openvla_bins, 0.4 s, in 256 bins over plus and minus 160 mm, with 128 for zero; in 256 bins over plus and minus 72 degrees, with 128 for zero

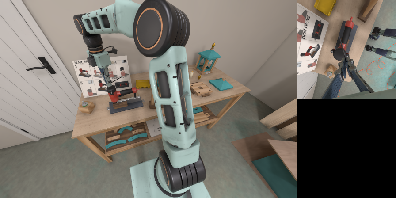R -237 -94 587, 0 69 72, 77 46 -44, 3. Base. Camera 616, 0 -69 -72

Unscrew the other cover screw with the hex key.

126 119 130 128 185 188 0 128 128 128
